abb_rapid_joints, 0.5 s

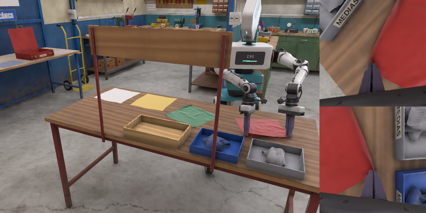R joints 89 7 -107 41 94 -67 -22, 681 -120 821, 25 0 -97, 82 -53 21, 2. L joints 89 7 -107 42 94 -67 -22, 681 119 821, 25 0 -97, -82 -53 -21, 2. Torso joints 313. Base. Camera 1974 -534 1523, -92 -6 -39, -6 100 0
T_ROB_R: MoveAbsJ [89.3,7.4,-106.8,41.5,93.8,-66.7,-22.4], vmax, fine, tool0;
T_ROB_R: g_MoveTo 2.1;
T_ROB_L: MoveAbsJ [89.3,7.5,-106.8,41.7,93.8,-66.7,-22.2], vmax, fine, tool0;
T_ROB_L: g_MoveTo 2.1;
Set_torso [312.5];
Set_base [0.0,0.0,0.0];

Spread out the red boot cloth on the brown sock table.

T_ROB_R: MoveAbsJ [88.3,5.4,-105.4,34.7,94.8,-67.3,-27.5], vmax, fine, tool0;
T_ROB_R: g_MoveTo 38.1;
T_ROB_L: MoveAbsJ [88.4,5.5,-105.6,35.2,94.6,-67.4,-27.0], vmax, fine, tool0;
T_ROB_L: g_MoveTo 38.2;
